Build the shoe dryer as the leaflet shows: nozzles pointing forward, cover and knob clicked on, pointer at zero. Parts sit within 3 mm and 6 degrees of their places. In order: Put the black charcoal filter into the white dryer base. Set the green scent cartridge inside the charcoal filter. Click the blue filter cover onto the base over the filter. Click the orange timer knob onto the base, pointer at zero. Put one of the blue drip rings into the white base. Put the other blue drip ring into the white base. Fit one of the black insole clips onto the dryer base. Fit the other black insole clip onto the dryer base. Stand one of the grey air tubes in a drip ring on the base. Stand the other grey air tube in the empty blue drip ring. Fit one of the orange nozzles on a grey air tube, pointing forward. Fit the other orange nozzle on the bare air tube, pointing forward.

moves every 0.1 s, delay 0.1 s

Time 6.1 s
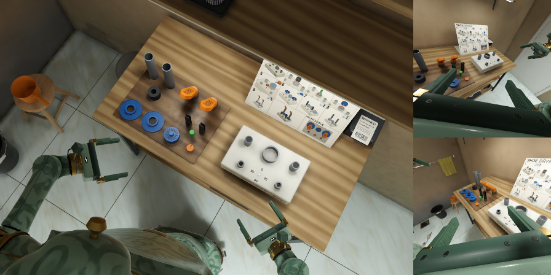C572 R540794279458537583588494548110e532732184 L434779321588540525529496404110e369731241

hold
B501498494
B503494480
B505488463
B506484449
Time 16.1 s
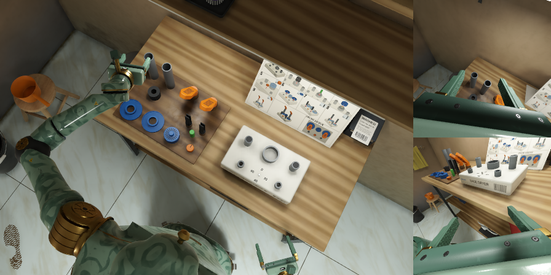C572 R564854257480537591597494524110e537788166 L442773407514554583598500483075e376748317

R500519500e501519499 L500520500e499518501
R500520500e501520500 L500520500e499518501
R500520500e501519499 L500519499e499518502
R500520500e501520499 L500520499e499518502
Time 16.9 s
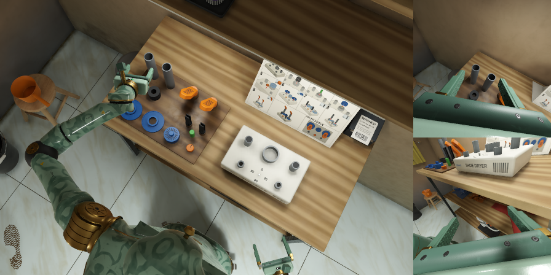C572 R564872257480537591597494524110e537806166 L442791407514554583598500483075e375764319

R500522500e501521501 L500522500e499519502
R500521500e501520500 L500521500e499518502
R500521500e501520500 L500521500e498517502
R500522500e501520501 L500522499e498517502
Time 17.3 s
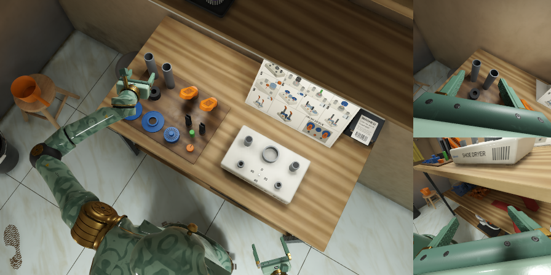C572 R564882257480537591597494523110e538815166 L442801407514554583598500483075e374772320

R500520500e501519500 L500520499e498517502
R500517500e501518498 L500518500e498516503
R500514500e501516496 L500514500e498514503
R500512499e501512498 L500511500e498510502
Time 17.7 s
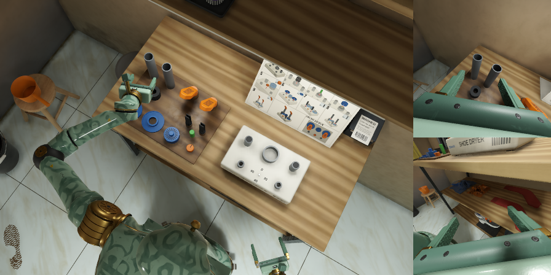C572 R564891257480537591597494524110e539825166 L441810407514554583598500483075e373780321

R500508500e501508500 L500507500e499505501
R500504500e501504500 Le499501501
hold
L500501499
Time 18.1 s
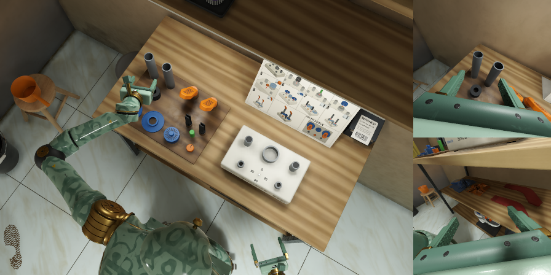C572 R564894257480537591597494524110e539827166 L441812407514554583598500483075e373781321

hold
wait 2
L502501501
L507505503501502499500e505513500
L512510506502503499500e511526499
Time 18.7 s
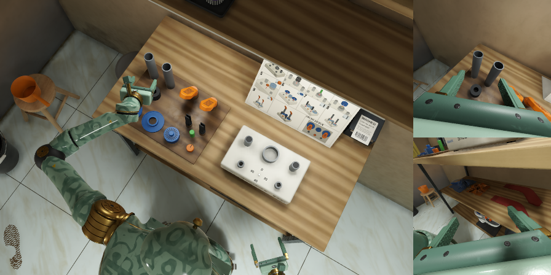C572 R564894257480537591597494524110e539827166 L442813407514554583598500483075e373782321

L514518509502503499500e517539496
L511526510502502499500e521547491
L503535508e522551484
L493540504500498500500e521549478
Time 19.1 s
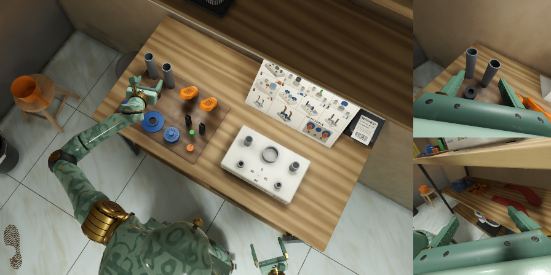C572 R564894257480537591597494524110e539827166 L447820410519552583598499478075e379797320

L487541500499496501500e520542476
L486536498498496501500e516532478
L490523497e510519486
L495510498499499501500e504508494
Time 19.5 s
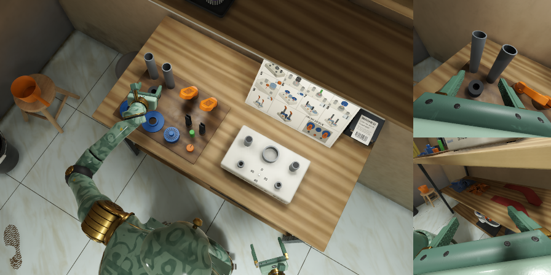C572 R564894257480537591597494524110e539827166 L443837411515554583598499482075e387814311

hold
hold
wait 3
L501499500
hold
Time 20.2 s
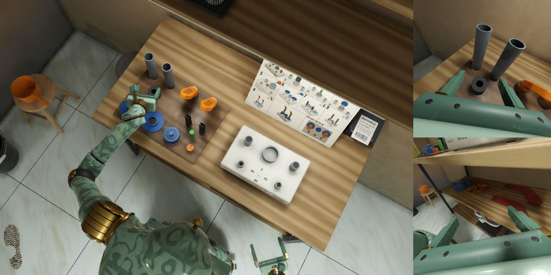C572 R564894257480537591597494524110e539827166 L441839410514555583599500483075e388816309

hold
hold
L501507502
L502515504
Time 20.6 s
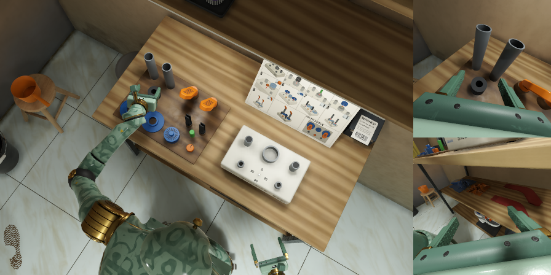C572 R564894257480537591597494524110e539827166 L442840411514555583599500483075e389816309

L502519506501500500500
L502520506
L502521506
L502521507
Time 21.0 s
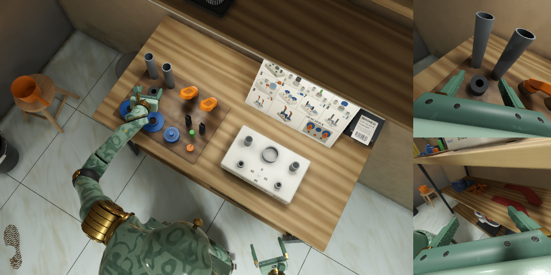C572 R564894257480537591597494524110e539827166 L443848413514554583599500483075e391818309

L502519507
L501518506
L500515505
L501512504
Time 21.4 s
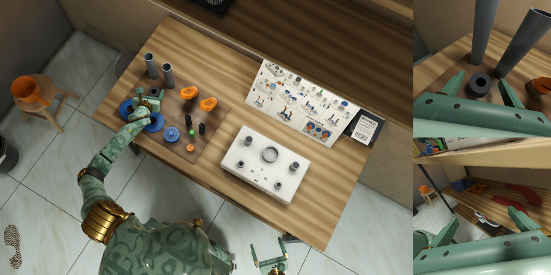C572 R564894257480537591597494524110e539827166 L444856416514554583599500483075e395819310

L501507502
L500503501500499500460
L499501501500499500460
L499500501500500500460
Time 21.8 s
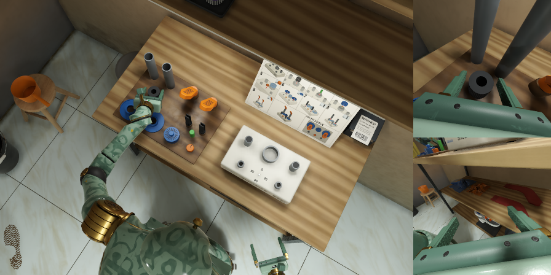C572 R564894257480537591597494524110e539827166 L444859417514554583599500484053e397820311

L500500500500500500490
L500500500500500500490
L500500500500500500490
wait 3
L501489498500501500500e497499498
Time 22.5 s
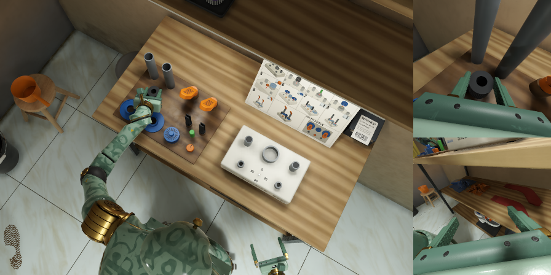C572 R564894257480537591597494524110e539827166 L444859417514554583599500484050e397820311

L503477494500502500500
L507466486500503500500
L513462477500504500500
L521462470500506500500
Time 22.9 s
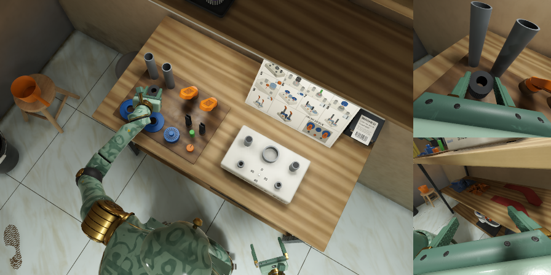C572 R564894257480537591597494524110e539827166 L447846412517554583598500480050e392818310

L528466466500507500500e492500493
L532471464500507500500e500504494
L536475464500507500500e505506497
L540479465500508500500e510507499
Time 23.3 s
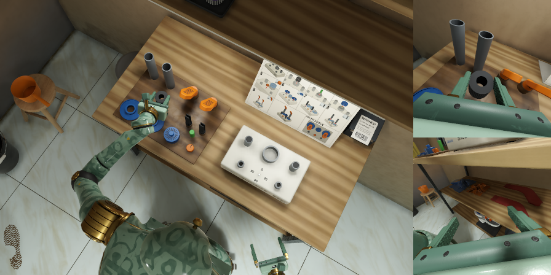C572 R564894257480537591597494524110e539827166 L457835399524554581596500471050e390818308

L543482466500509500500e516509501
L545484466500510500500e520510502
L547487467500510499490e523510502
L548489469500510499490e527510503
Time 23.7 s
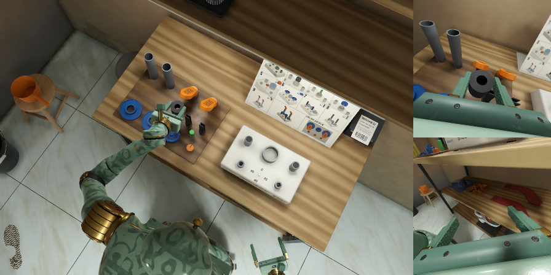C572 R564894257480537591597494524110e539827166 L475827384534554577591501459049e396822308

L548492470500510500490e530510503
L549493470500510500500e532509503
L550495472500510500500e533507503
L551497473500510500500e535506502
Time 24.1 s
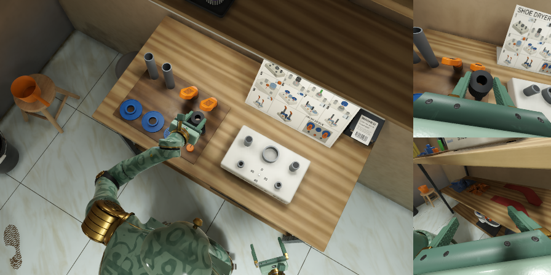C572 R564894257480537591597494524110e539827166 L496823371545553571584500446049e409826309

L551499474499510500500e536505501
L551500475499509499500
L551501476500509499500
L552502477500509500500
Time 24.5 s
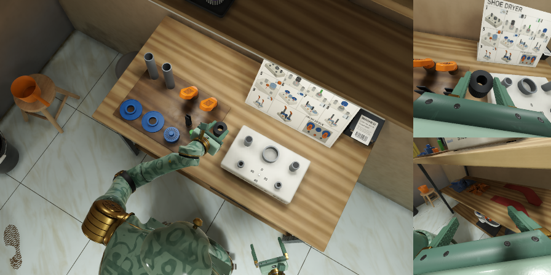C572 R564894257480537591597494524110e539827166 L519823360555554564576500435049e425828309

L552503479500509500500e535498500
L552506480500509499500e534496499
L552508481500509499500e533494499
L552509482500508499500
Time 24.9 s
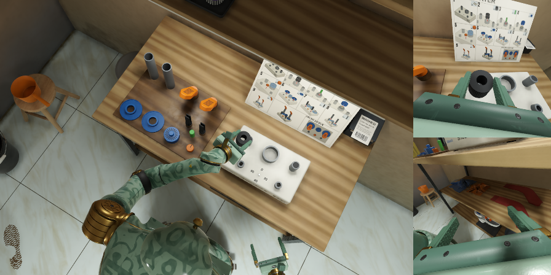C572 R564894257480537591597494524110e539827166 L541825351563553557567500426049e440827309

L551512484500507500500
L546514487500505500500
L539516489499505499500
L527515493
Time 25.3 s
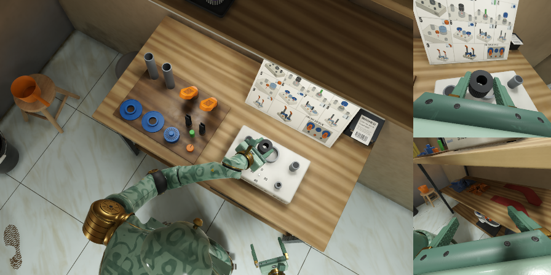C572 R564894257480537591597494524110e539827166 L564831343568553550559500419049e457822308

L515513497500502500500
L506509499500501500500
L502504500
hold
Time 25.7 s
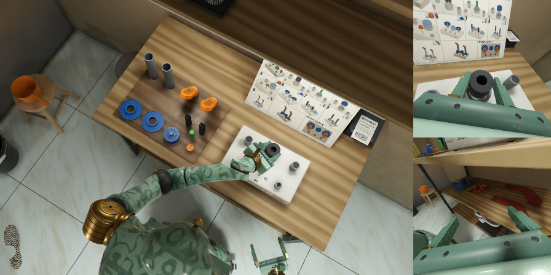C572 R564894257480537591597494524110e539827166 L568835342569553549558500418049e459821308

hold
hold
L499500500
hold
L498500500
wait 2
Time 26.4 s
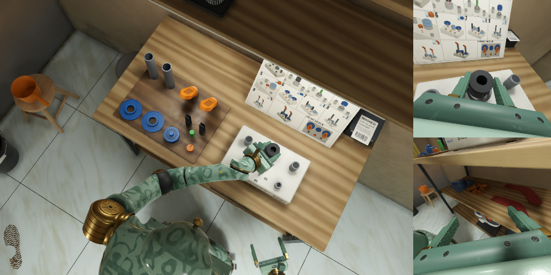C572 R564894257480537591597494524110e539827166 L568835342569553549558500418049e459821308

hold
L500500499500500499500
L500501497501500498500
L500503496501500497500
L500504497
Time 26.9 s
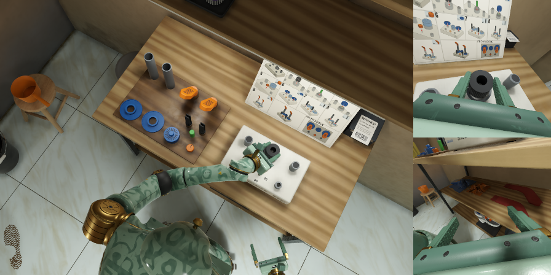C572 R564894257480537591597494524110e539827166 L568836342570552549558499418049e459822308

L500504499
L500504500
L499505500
L499505500
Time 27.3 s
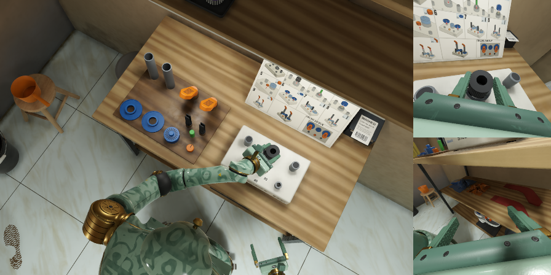C572 R564894257480537591597494524110e539827166 L568838341571551549558499418049e458822307

L499505500
L500505500
L500505500
L500505500
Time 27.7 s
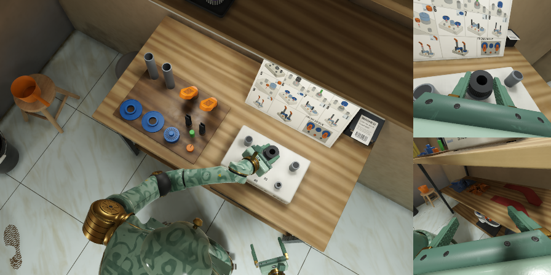C572 R564894257480537591597494524110e539827166 L568840341571551549558499418049e457823307

L500505500
L500505500
L499505499
L499505499
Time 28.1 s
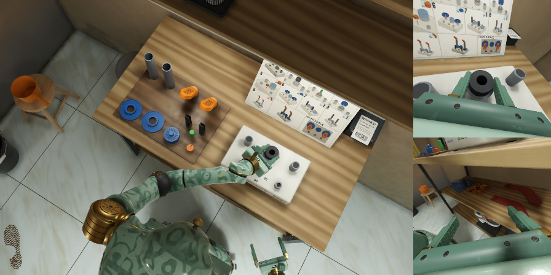C572 R564894257480537591597494524110e539827166 L568843341571551549558499418049e457823307

L500505500
L500505500
L499505500
L500500500
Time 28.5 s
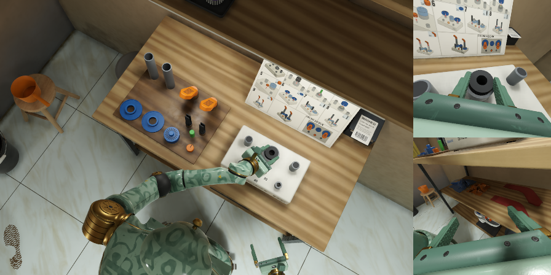C572 R564894257480537591597494524110e539827166 L568844341571550549558499418049e457823306

hold
hold
hold
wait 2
L500500500500500500521
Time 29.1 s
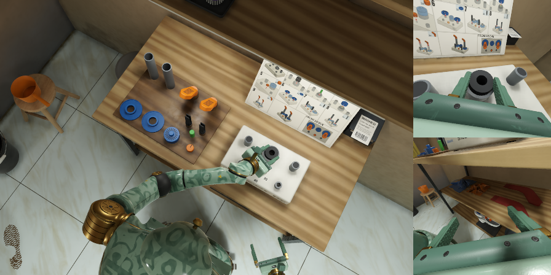C572 R564894257480537591597494524110e539827166 L568844341571550549558499418049e457823306

hold
hold
hold
L499498499
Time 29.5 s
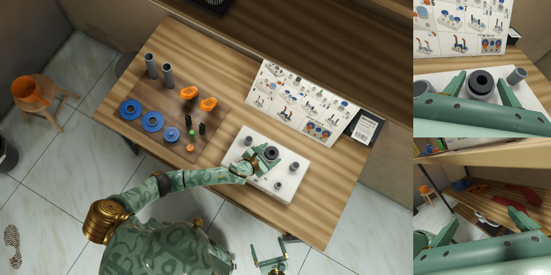C572 R564894257480537591597494524110e539827166 L568844341571551549558499418070e457823306

L496491498
L490483497
L477481499499498501500
L465483503499497501497
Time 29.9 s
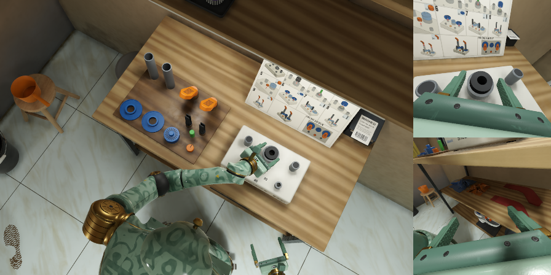C572 R564894257480537591597494524110e539827166 L565839340571551549558499418070e455824307

L456487508500496501500
L452491510500494501494
L451495511499493501500e465510496
L450499512499493501496e465509495
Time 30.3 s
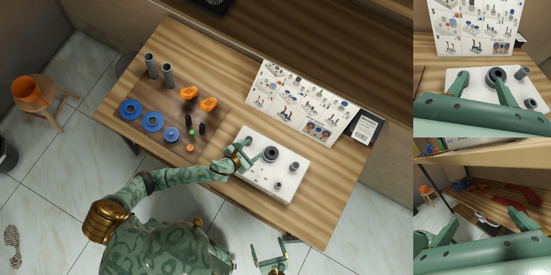C572 R564894257480537591597494524110e539827166 L546834344566552554563499423061e443827308

L450503514499493502500e463506496
L451506516499492502495e464503496
L451507517499492502500e463501496
L450507517499492502495
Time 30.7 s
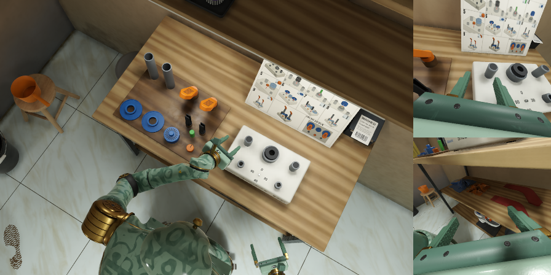C572 R564894257480537591597494524110e539827166 L525836350559554559571499430052e427830306

L450507517499492501500
L450507516500492501500
L451508516500493501500
L453508516499494501500e463490496
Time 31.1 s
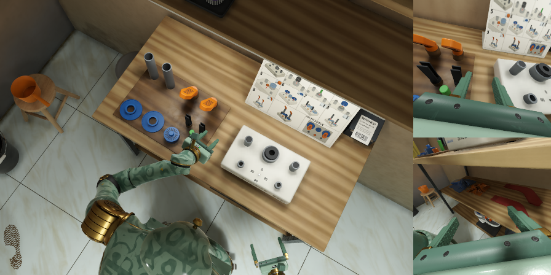C572 R564894257480537591597494524110e539827166 L504839357552556565579499438047e410828305

L459509515499495501500
L466509513500496501500
L476509510500497501500
L485508507
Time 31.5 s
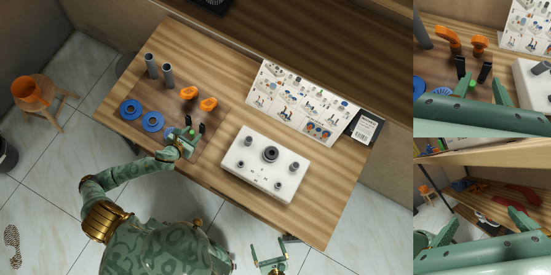C572 R564894257480537591597494524110e539827166 L488843364547557568583500444047e395824304

L492505505
L496502502
L499501500
hold
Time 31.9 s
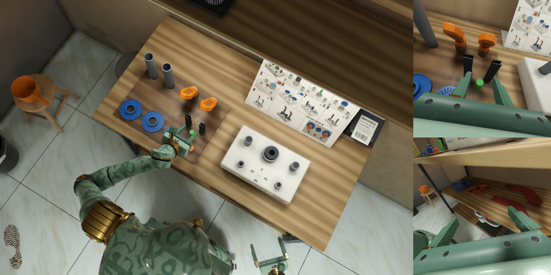C572 R564894257480537591597494524110e539827166 L485845366546557568583500444047e392822304

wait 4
L500499500
hold
hold
hold
L502507502500499500500
L503514504
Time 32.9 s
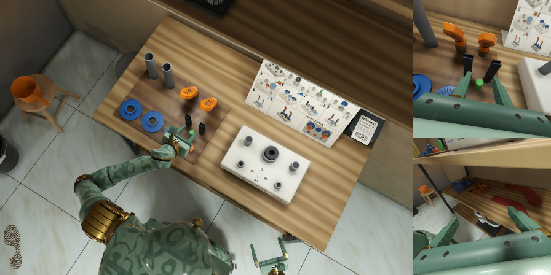C572 R564894257480537591597494524110e539827166 L485845365546557568583500444047e392822304

L504517505
L504517505
L503515505
L502512504
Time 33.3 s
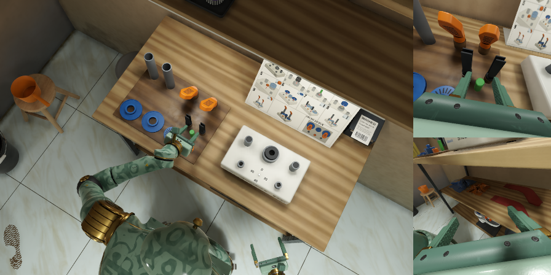C572 R564894257480537591597494524110e539827166 L487852367545557568583500445047e394823303

L501507502
L500503501500500500460
L500501500500500500460
L500501500500500500467
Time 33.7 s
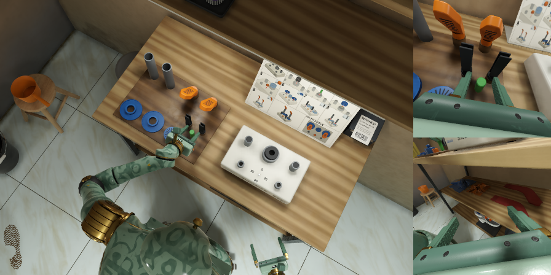C572 R564894257480537591597494524110e539827166 L487855369545557568584500445033e395824303

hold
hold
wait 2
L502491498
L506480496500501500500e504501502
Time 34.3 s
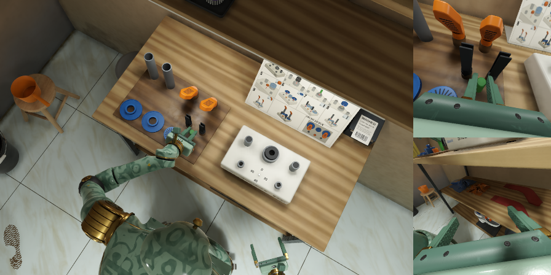C572 R564894257480537591597494524110e539827166 L487855369545557568584500445020e395824303

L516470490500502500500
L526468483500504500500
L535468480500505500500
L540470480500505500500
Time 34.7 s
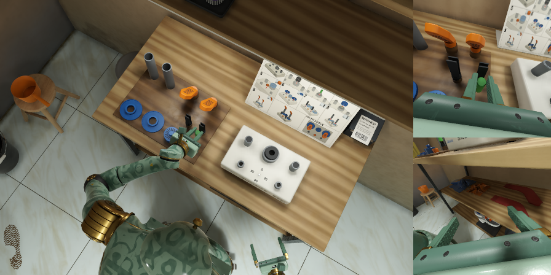C572 R564894257480537591597494524110e539827166 L495843363548557567581500442021e400825305

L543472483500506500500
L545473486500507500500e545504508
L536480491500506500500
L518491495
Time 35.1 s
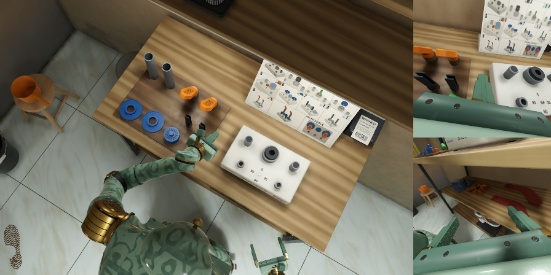C572 R564894257480537591597494524110e539827166 L514831356554557562575500434000e417828308

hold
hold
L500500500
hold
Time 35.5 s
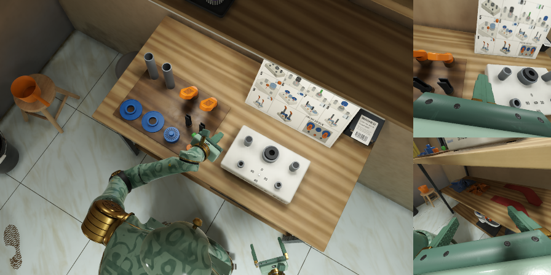C572 R564894257480537591597494524110e539827166 L516830356555557561575500433000e421828309

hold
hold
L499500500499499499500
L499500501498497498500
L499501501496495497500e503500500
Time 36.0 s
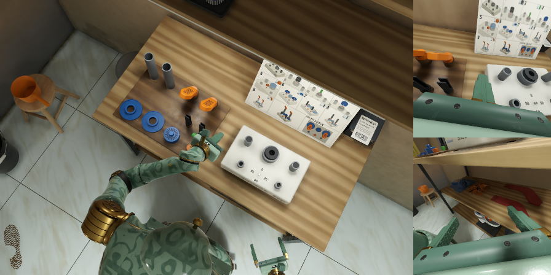C572 R564894257480537591597494524110e539827166 L516830356554557561575499434000e421828309

L498502502494492496500
L498502503492490494500e504500500
L498503504491488492500e504500501
L496504505489486491500e505501500
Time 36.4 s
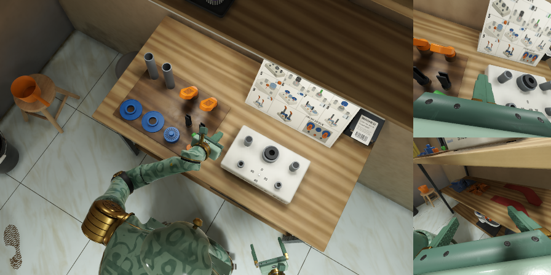C572 R564894257480537591597494524110e539827166 L516831357551560562582487445000e423829308

L496504504488484490500e506502498
L496504504487482489500e507501498
L496505504486479487500e508501498
L495506505485477486500e509502497
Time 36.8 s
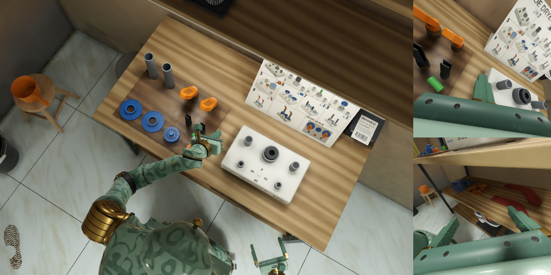C572 R564894257480537591597494524110e539827166 L514834359544564563589462476000e426829308

L494507505485476486500e510502497
L494507504484474485500e511502497
L494507503484471484500e511501497
L494507503484469483500e512501497
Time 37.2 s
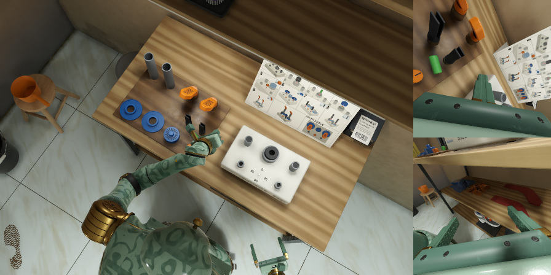C572 R564894257480537591597494524110e539827166 L512836361536570562582445514000e429830307

L493507503485468482500e512501496
L493508502485467482500e512501496
L493508501485465482500e513501496
L493507501486464482500e514501496
